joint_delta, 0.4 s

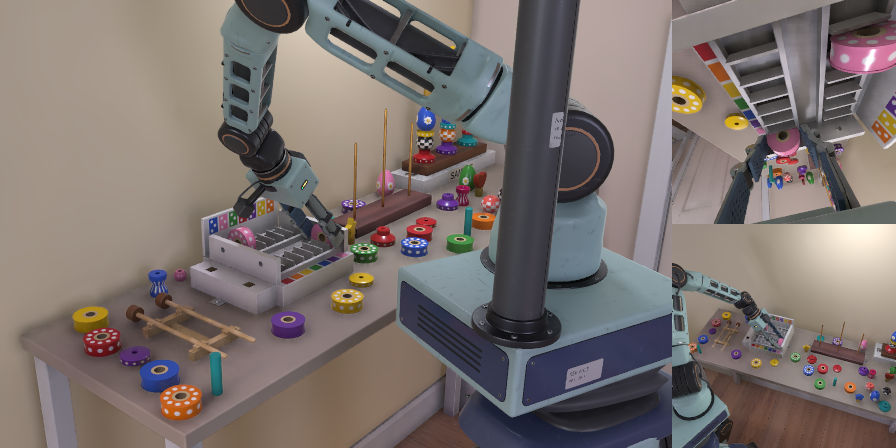R joints -59 57 -46 104 -2 34 97, 535 46 79, 23 -57 -79, 92 38 -1, 56. Torso joints 379. Base. Camera -613 630 591, 82 -44 -36, -47 -88 1

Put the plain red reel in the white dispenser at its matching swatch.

R498492496503498503497511 B500500500
